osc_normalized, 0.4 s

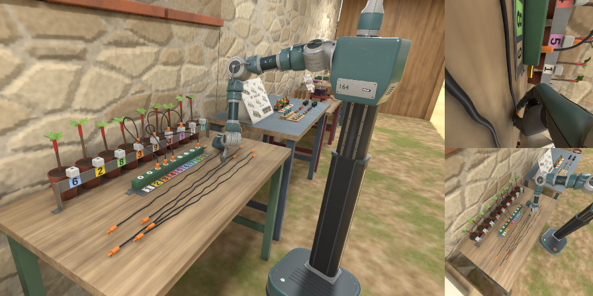R 120 -582 11, -75 -27 -60, 31 -95 3, 0, tips 15 37 122, 16 60 124, 7 44 71, -10 40 62, -21 39 56. Base. Camera 1121 339 558, -68 -63 -37, -69 72 6

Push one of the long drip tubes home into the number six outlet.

[0.007, 0.002, 0.076, 0.002, -0.005, -0.007, 1.00, 0.000, 0.000, 0.000, 0.000, 0.000, 0.000, 0.000, 0.001, -0.016, 0.001, 0.002, -0.017, -0.003, 0.002, -0.016, 0.000, 0.000, 0.000]
